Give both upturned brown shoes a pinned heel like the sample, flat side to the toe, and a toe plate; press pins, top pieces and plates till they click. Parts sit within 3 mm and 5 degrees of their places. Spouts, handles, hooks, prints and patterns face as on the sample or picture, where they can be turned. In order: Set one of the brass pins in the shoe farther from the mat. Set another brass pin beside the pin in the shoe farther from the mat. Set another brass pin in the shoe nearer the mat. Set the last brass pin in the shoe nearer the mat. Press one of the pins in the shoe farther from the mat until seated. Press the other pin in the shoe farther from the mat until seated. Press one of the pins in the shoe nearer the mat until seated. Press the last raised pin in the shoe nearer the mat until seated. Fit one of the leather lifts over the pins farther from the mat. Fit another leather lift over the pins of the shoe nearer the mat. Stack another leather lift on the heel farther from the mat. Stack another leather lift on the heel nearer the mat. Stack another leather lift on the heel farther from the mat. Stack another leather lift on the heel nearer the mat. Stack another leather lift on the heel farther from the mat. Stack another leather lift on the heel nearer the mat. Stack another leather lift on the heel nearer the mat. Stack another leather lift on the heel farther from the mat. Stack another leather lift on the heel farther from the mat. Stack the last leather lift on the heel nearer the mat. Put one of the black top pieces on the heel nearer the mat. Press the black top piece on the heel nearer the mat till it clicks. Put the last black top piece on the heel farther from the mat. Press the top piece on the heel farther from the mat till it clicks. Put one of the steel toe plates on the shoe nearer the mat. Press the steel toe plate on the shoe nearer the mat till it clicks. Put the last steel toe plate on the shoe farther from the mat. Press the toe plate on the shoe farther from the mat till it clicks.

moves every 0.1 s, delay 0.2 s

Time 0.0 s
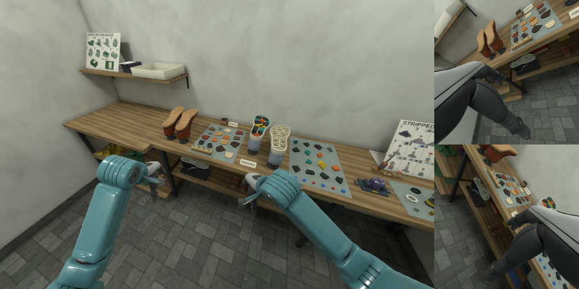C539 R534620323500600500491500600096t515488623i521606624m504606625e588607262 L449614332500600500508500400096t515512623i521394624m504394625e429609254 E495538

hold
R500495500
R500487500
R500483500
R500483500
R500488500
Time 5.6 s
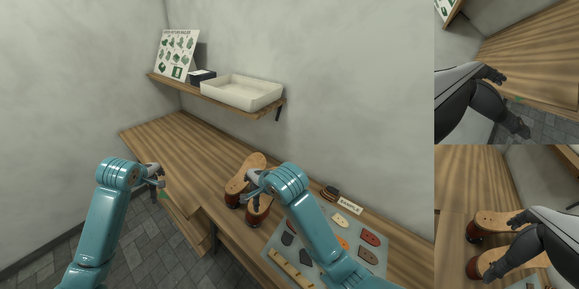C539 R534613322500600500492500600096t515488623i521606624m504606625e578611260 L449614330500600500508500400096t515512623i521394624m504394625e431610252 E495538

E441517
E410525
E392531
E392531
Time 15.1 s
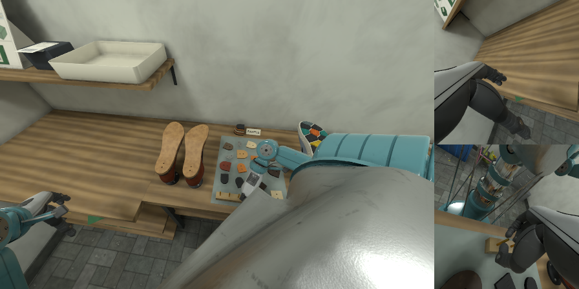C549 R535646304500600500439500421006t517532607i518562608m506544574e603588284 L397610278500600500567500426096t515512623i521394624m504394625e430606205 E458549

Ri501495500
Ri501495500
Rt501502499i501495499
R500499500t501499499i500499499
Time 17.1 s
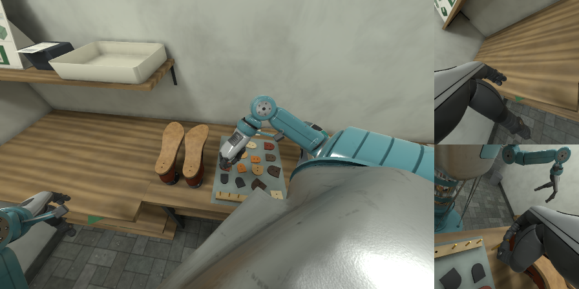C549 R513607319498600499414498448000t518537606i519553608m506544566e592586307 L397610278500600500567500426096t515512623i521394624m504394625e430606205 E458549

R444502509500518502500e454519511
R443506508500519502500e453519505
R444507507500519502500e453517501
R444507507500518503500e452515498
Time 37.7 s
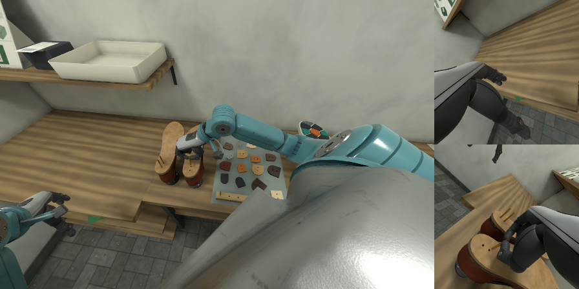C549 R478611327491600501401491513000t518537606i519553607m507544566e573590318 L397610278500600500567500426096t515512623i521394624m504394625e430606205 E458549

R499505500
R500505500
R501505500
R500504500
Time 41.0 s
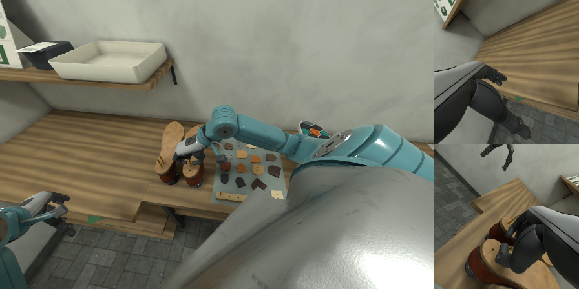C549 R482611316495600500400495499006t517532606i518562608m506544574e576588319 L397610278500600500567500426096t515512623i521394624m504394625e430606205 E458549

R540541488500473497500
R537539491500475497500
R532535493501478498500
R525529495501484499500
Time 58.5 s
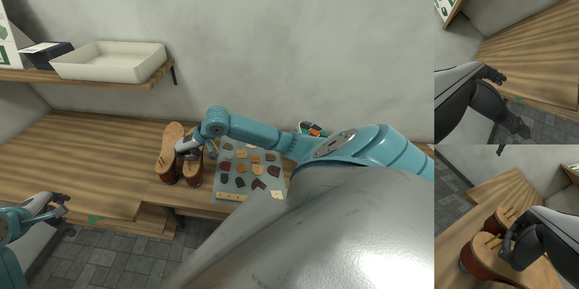C549 R477614327498600501401498513000t517541604i520551605m507545563e570589322 L397610278500600500567500426096t515512623i521394624m504394625e430606206 E458549

R503510499
R503504499
R503498499
R501491497
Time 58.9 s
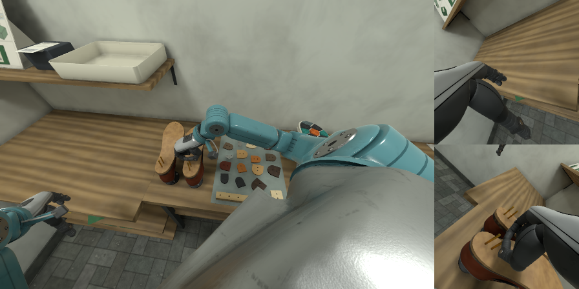C549 R477614327499600500401499513000t517541605i519551606m507545562e570588322 L397610278500600500567500426096t515512623i521394624m504394625e430606205 E458549

R499486494t504520486
R498486490i504482486
R499490488
R499495492
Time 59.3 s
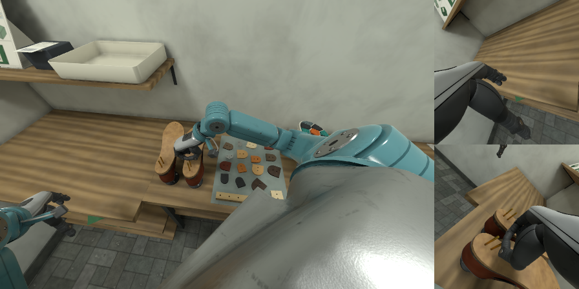C549 R478609325500600500401500513000t517541606i519551607m507545562e568588323 L397610278500600500567500426096t515512623i521394624m504394625e430606205 E458549

Ri504482486
hold
Rt504518487i504484487m500501499
Rt503514490i503488490m500501498
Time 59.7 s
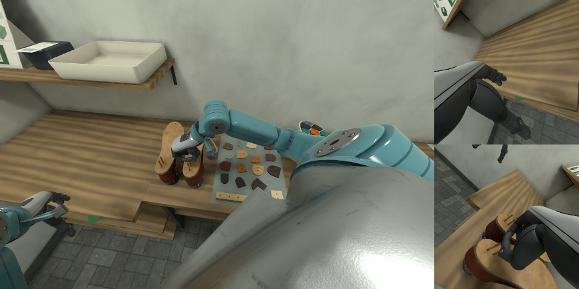C549 R477608322500600500401500513000t517541606i519550607m507545562e567588323 L397610278500600500567500426096t515512623i521394624m504394625e430606205 E458549

R500504500t502509493i502492494m500501497
R500508501500501500500t501505496i501496497
R500509501t501500499i501500500m500501498
R500509500t501499499i501501500m500500502
R500509500t500499499m500499505
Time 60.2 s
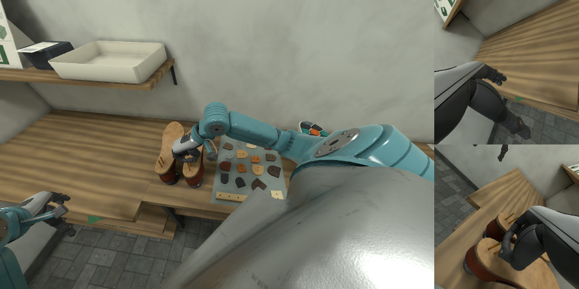C549 R477610322500600500401500514000t517541606i519551607m507546559e568588322 L397610278500600500567500426096t515512623i521394624m504394625e430606205 E458549

R500508500m500498506
R500510500t500504498i500497498m500498506e502505494
R501513500t502512494i502490494
R501514500t502513494i502489494m500500501
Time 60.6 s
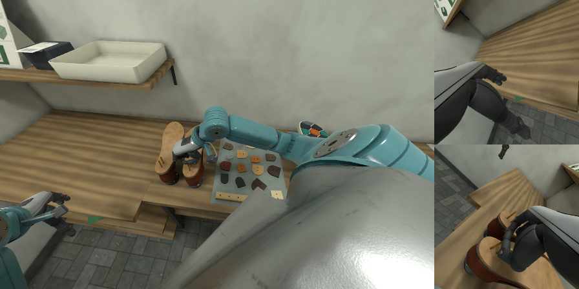C549 R477612322500600500401500514000t517539604i520551606m507544564e568589321 L397610278500600500567500426096t515512623i521394624m504394625e430606205 E458549

R501513500i502490495
R501515499i503489495
R502517500t503513495
R503517500t503514495i503488495m500500499
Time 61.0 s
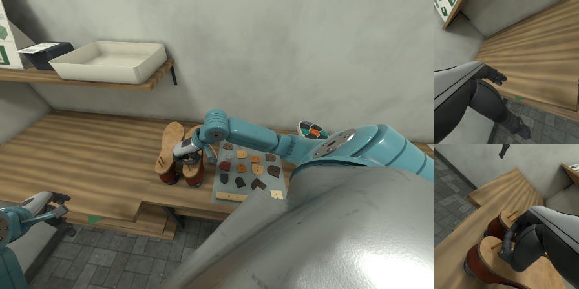C549 R476614323498600501401498514000t517540603i520551605m507544566e569591320 L397610278500600500567500426096t515512623i521394624m504394625e430606206 E458549

Rt503515494i503487494
R503513500t503516494i503486494
R503509500
R503503500t503517493i503485493
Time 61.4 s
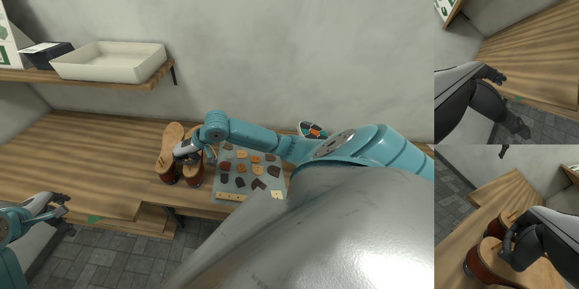C549 R476614323499600501401498514000t517540603i520551605m507544566e569591320 L397610278500600500567500426096t515512623i521394624m504394625e430606206 E458549

R502497500t503517491i503484491m500501499
R501488500t504517490
R501480499t504518488i504484488
R501485499t504518487i504483487m500500499
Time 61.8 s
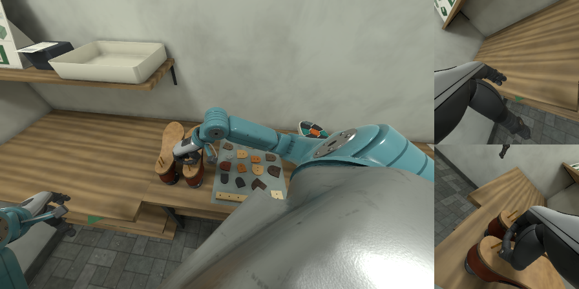C549 R477613322500600500401500514000t516541606i519551607m507545565e568590320 L397610278500600500567500426096t515512623i521394624m504394625e430606205 E458549

R500495500t504519487
Rt504519486
Ri504482486m500500499
Rt504520486
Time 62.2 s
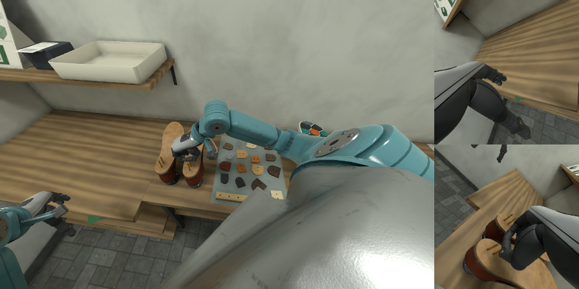C549 R477608322500600500401500514000t516541606i519551607m507545564e567588322 L397610278500600500567500426096t515512623i521394624m504394625e430606205 E458549

Rt504519486i504483486
Rt503515490i503487490m500501497
Rt503510493i503491493
Rt502506495i502494495
Rt501502497i501499498m500501498
R505498502t501499500i501502501m500500499
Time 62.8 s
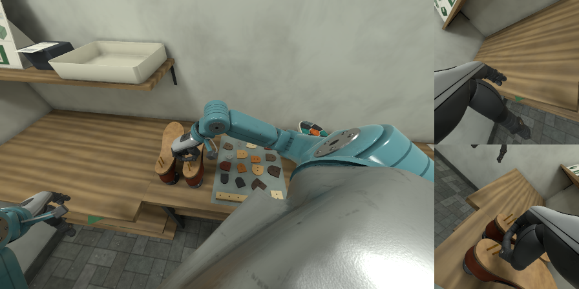C549 R477608322500600500401500514000t516541606i519551607m507546561e567588322 L397610278500600500567500426096t515512623i521394624m504394625e430606205 E458549

R515495507t499488508i498513508m500498504
R529494513t498472514i496531514m499497510
R543496516t497470512i496535512
R548499514t497476507m500500506e557468490
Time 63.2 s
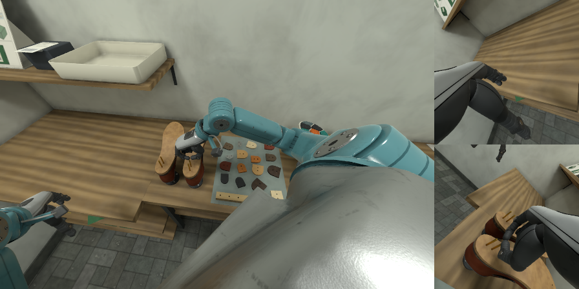C549 R484606325500600500401500514009t516530613i518564616m507544564e575585323 L397610278500600500567500426096t515512623i521394624m504394625e430606205 E458549

R544505509t498487502i499510501m500500506e553462488
R538510505m500500505e545465485
R537516502t500498500e535491470
R540524498e529513454
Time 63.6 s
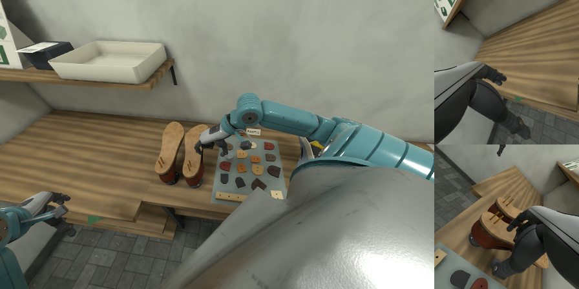C549 R503607330500600500401500514045t513506620i515588621m506543573e597569318 L397610278500600500567500426096t515512623i521394624m504394625e430606205 E458549

R543529495e527516446
R543531494500502499500t502501500i500499500
R541531493500507499500
R538529493500515499500
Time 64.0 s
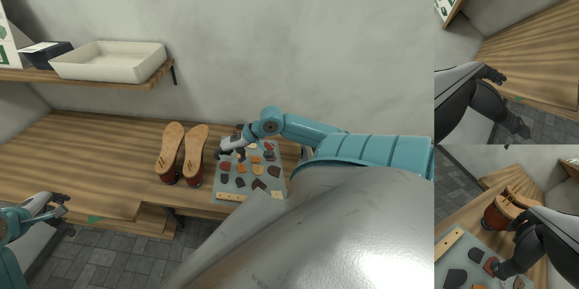C549 R520619328499600500401499515045t514506620i515588621m506543574e609574296 L397610278500600500567500426096t515512623i521394624m504394625e430606205 E458549

R537529494500523499500
R539531493500528500500
R541533492500529500500
R540533493500528499500
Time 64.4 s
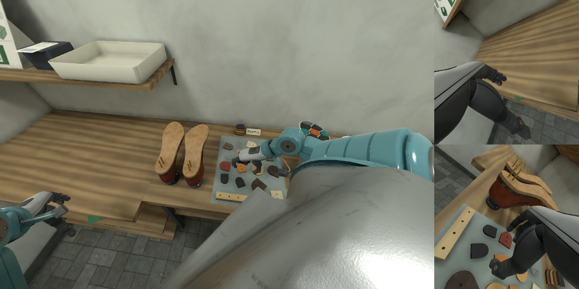C549 R537632325499600500410499544044t515506620i515588621m506543574e613578268 L397610278500600500567500426096t515512623i521394624m504394625e430606205 E458549

R533530494500523499500
R524526495500515499500
R514519497500508499500
R506509499
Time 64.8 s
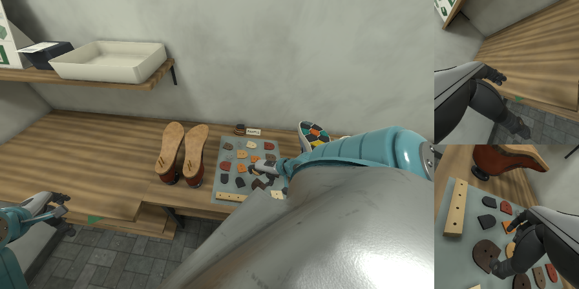C549 R550643323500600500429500570044t515506620i515588621m506543574e609580251 L397610278500600500567500426096t515512623i521394624m504394625e430606205 E458549

hold
hold
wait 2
R500503501
R500507501
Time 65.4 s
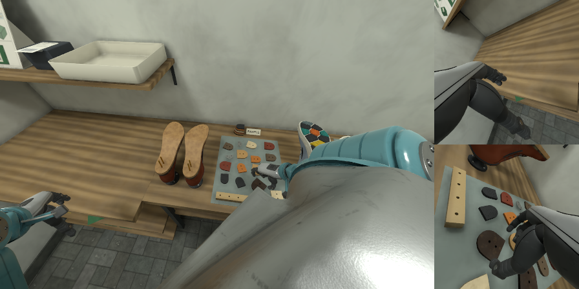C549 R553647322500600500432500573044t515506620i515588621m506543574e607580247 L397610278500600500567500426096t515512623i521394624m504394625e430606205 E458549

R500510501500500501500
R500511500
R500510500
R500510500
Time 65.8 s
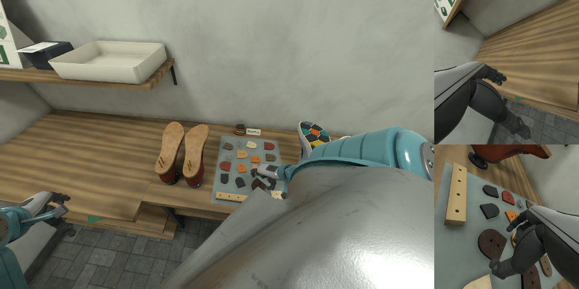C549 R553650322500600500432500573044t515506620i515588621m506543574e606581247 L397610278500600500567500426096t515512623i521394624m504394625e430606205 E458549

R500508500
R500505500
hold
Rt499500500
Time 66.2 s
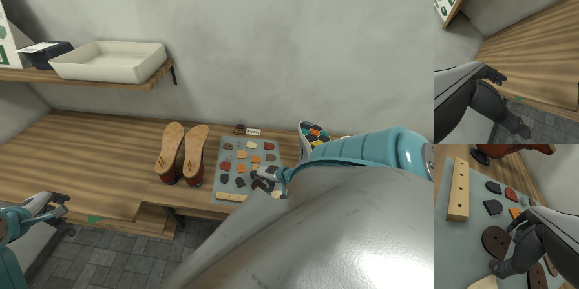C549 R553654322500600500432500573044t515506620i515588621m506543574e606582248 L397610278500600500567500426096t515512623i521394624m504394625e430606205 E458549

Ri500500499
Rt498500500
R500503500t500502498i500497496
R500510500t501505492i500495492
R500516500t501506492i500495492
R500516500t501506492i500496492
Rt501506494i500496494
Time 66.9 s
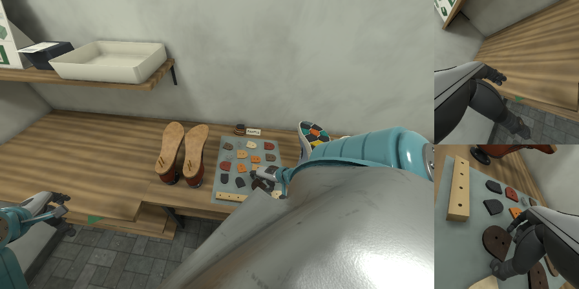C549 R553655323500600499432501573039t515508615i515583615m506543574e605584249 L397610278500600500567500426096t515512623i521394624m504394625e430606206 E458549

Rt500505501i500495501
Rt501512502i501487501m500500497
R500505500t502520500i503479498
R501505499t502523497i503478495m500500497
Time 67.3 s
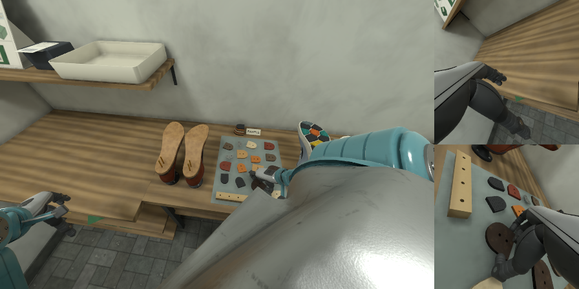C549 R553657323500600500432500573034t515513609i515581610m506543574e605584249 L397610278500600500567500426096t515512623i521394624m504394625e430606205 E458549

R501504499t502524494i503478492m500500497
R501501499t502523495m500500497
R501498499t502520496i503482494m500500497
R501494499t502518496i503484495m500500497
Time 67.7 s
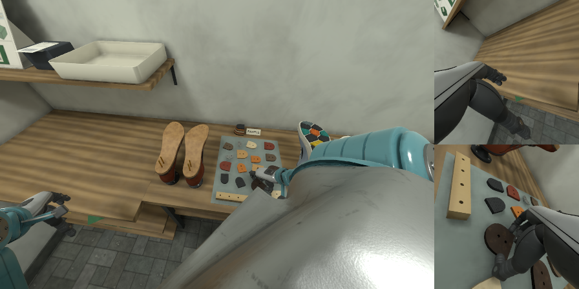C549 R553656323500600500432500573032t515514610i515579611m506543570e605584248 L397610278500600500567500426096t515512623i521394624m504394625e430606205 E458549

R501489500e500498496
R500486500t501519495i502482494m500500497e501497496
R500491500
R500497500t501520495i502481494m500501498
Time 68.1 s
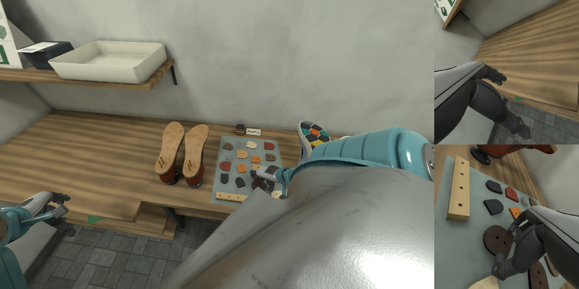C549 R553654322500600500432500573032t515514610i516579611m506543567e605583247 L397610278500600500567500426096t515512623i521394624m504394625e430606205 E458549

hold
Rt501522494i503480493m500501499
R498498500
R491490501500498500500
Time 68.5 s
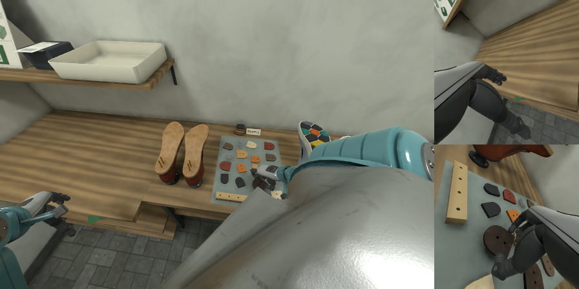C549 R553651322500600500432500573032t515514611i515579611m506544564e606582247 L397610278500600500567500426096t515512623i521394624m504394625e430606205 E458549

R482481503500495500500
R470473504499488501500
R461468505498481501500
R456464506497476501500
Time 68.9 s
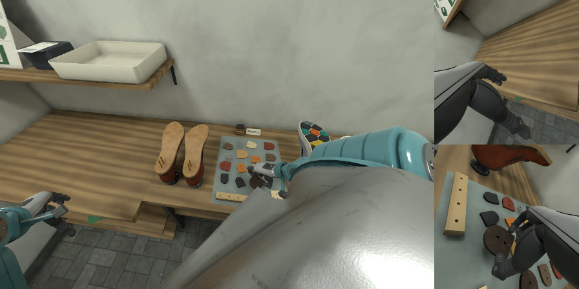C549 R547645323499600500428500569032t515514611i515579611m506545564e606583249 L397610278500600500567500426096t515512623i521394624m504394625e430606205 E458549

R453462506496475502500
R451461506496475502500
R452462505497475501500
R456465505497479501500e479494570
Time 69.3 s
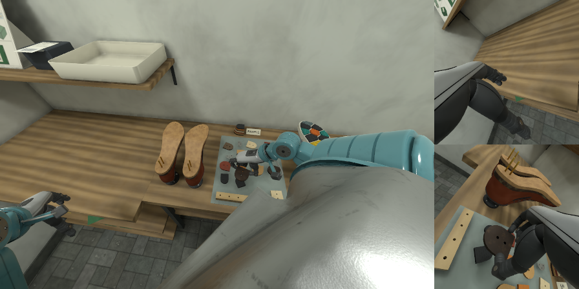C549 R528630325498600495408501540032t515514611i515579611m506545564e609583273 L397610278500600500567500426096t515512623i521394624m504394625e430606205 E458549

R459469505497485501500e473494559
R457473505499492501500e469492554
R454475506e461502544
R449479507e447518533
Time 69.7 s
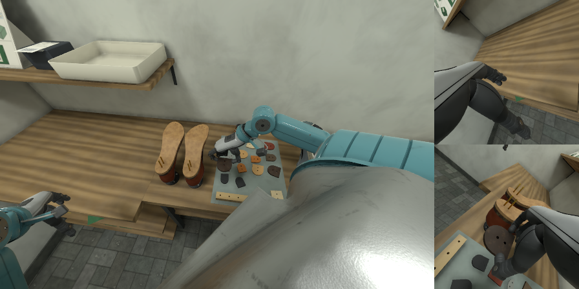C549 R509615327500600491401502513032t515514611i515579611m506545564e601580304 L397610278500600500567500426096t515512623i521394624m504394625e430606205 E458549

R442482507499500501500e435523527
R438487507e431519523
R437492507e432513516
R438496507e435509510
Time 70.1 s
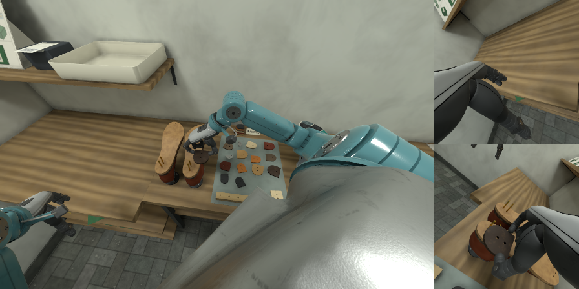C549 R486607330501600490401502512032t515514611i515579611m506545564e579585320 L397610278500600500567500426096t515512623i521394624m504394625e430606205 E458549

R439498507
R443500506
R450500505
R461501505
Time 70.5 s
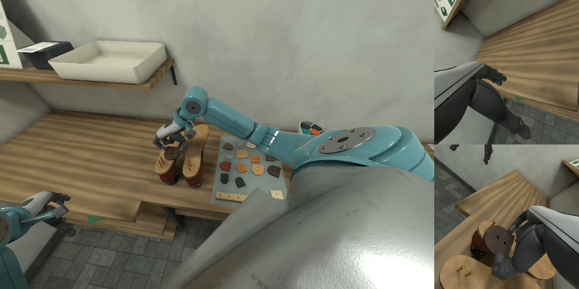C549 R460606333501599490401502512032t515514611i515579611m506545564e550589326 L397610278500600500567500426096t515512623i521394624m504394625e430606205 E458549

R471502504
R483502503
R493501501
hold
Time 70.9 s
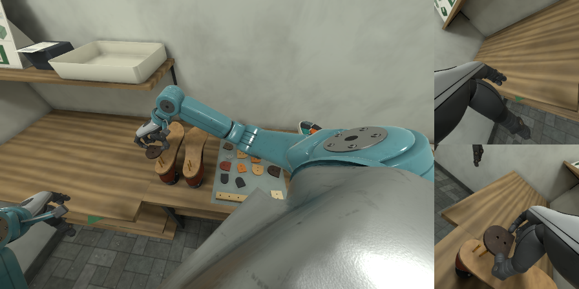C549 R444606334501600490401502512032t515514611i515579611m506545564e533586326 L397610278500600500567500426096t515512623i521394624m504394625e430606205 E458549

hold
R508502494500502501500
R516505488500503500500
R517507488500503500500
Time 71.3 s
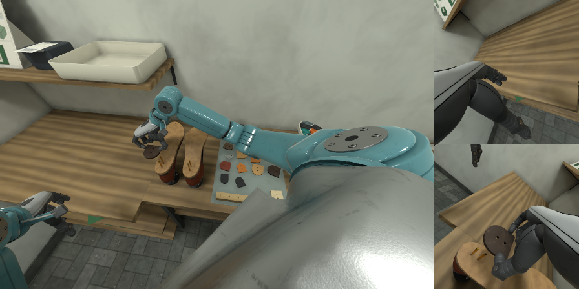C549 R444606334500600491401501513032t515514611i515579611m506545564e532586325 L397610278500600500567500426096t515512623i521394624m504394625e430606205 E458549

R512508491500502500500
R506506495
hold
hold
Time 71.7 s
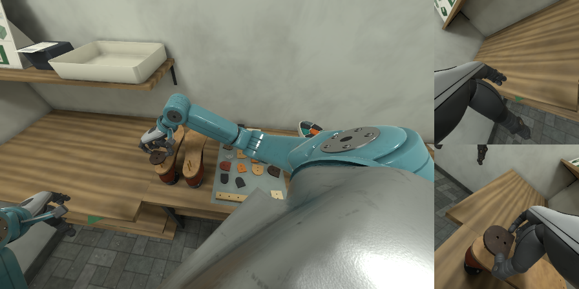C549 R450609330499600491401501516032t515514611i515579611m506545564e539590323 L397610278500600500567500426096t515512623i521394624m504394625e430606205 E458549

hold
R500501500
R500503500
R500504500
R500504500
R500504500
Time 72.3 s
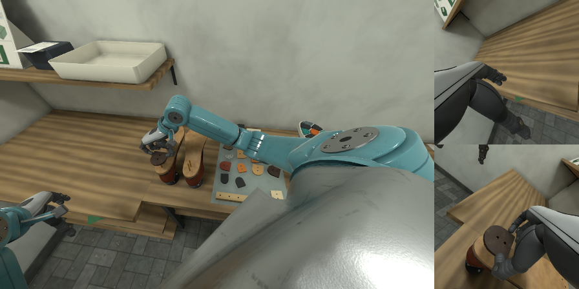C549 R450610329499600491401501516032t515514611i515579611m506545564e540591323 L397610278500600500567500426096t515512623i521394624m504394625e430606205 E458549

R500504500
R500505500
R500506500
R500505500500499500500
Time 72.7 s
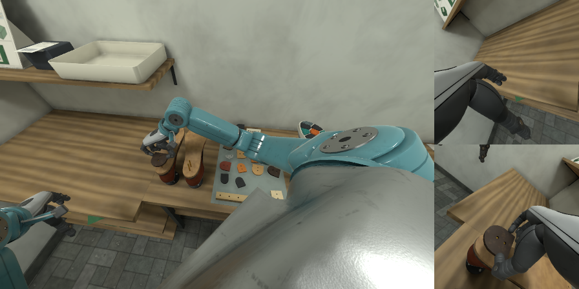C549 R450612329499600491401501516032t515514611i515579611m506545564e540591322 L397610278500600500567500426096t515512623i521394624m504394625e430606205 E458549

R500505500
R499505500
R499505500t500522494i504479493m500500499
R500505500500499500500
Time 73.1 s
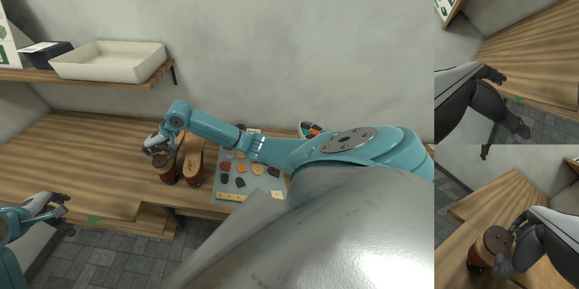C549 R450614329499600491401501515032t515514611i515579611m506545564e540592322 L397610278500600500567500426096t515512623i521394624m504394625e430606205 E458549

R500506500
R500506500
R500505500
R500505500500499500500
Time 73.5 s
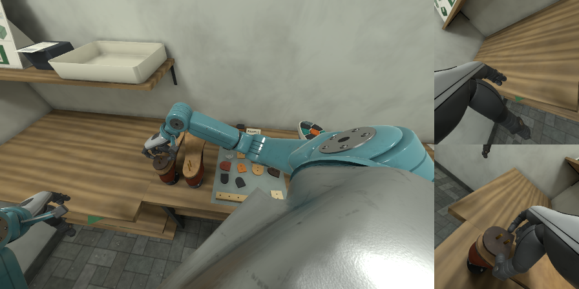C549 R450617329500600490401501515032t514514610i517579611m506545563e541592321 L397610278500600500567500426096t515512623i521394624m504394625e430606205 E458549

R500505500
R500506500
R500506500
R500505500500499500500
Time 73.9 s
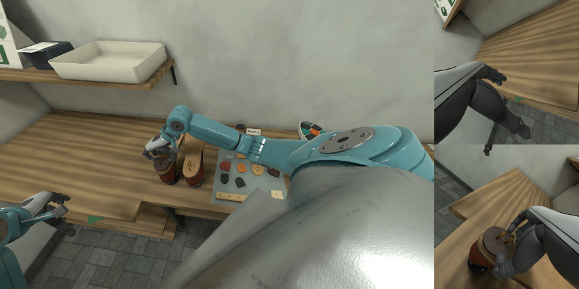C549 R450619329500600490401501514032t514514610i517579611m506545563e541593321 L397610278500600500567500426096t515512623i521394624m504394625e430606205 E458549

R500505501
R500505501t503522494i502479493
hold
R500500500
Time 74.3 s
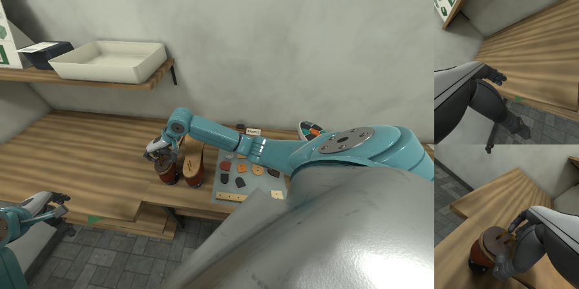C549 R450621330500600490401501513032t514514610i517579611m506545563e541593320 L397610278500600500567500426096t515512623i521394624m504394625e430606205 E458549

hold
hold
Rt501512498i501489497
Rt500499500i500499500
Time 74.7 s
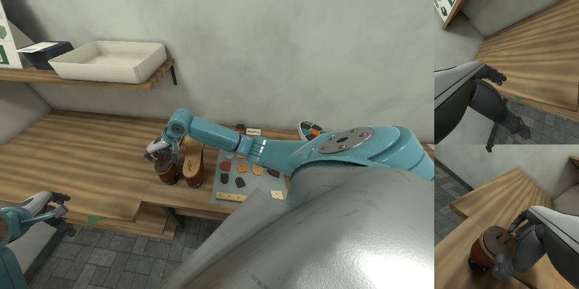C549 R450622330500600490401501513032t514514611i517579611m506545563e542594320 L397610278500600500567500426096t515512623i521394624m504394625e430606205 E458549

Rt500499502i500501502
Ri500502503
Rt500498504i500503505
Rt500497505i500503505
Rt499494508i500505507m500499504
Ri499504505m500498507
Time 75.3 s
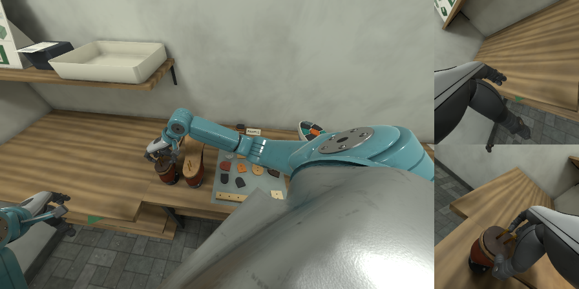C549 R450622330500600490401501513036t514512614i516582615m506545563e541594320 L397610278500600500567500426096t515512623i521394624m504394625e430606205 E458549

Rt501497503i499503503m500499509
hold
R500499500t501499500m500501504
R500498500i500501500m500500502
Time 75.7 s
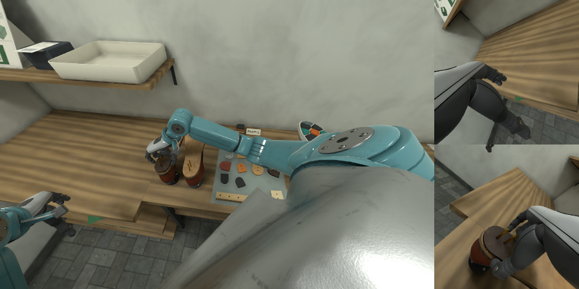C549 R450622330500600490401501513042t514507620i516586621m506543569e542594320 L397610278500600500567500426096t515512623i521394624m504394625e430606205 E458549

R500496500m500500502
R500494500
R500488500
R500479500
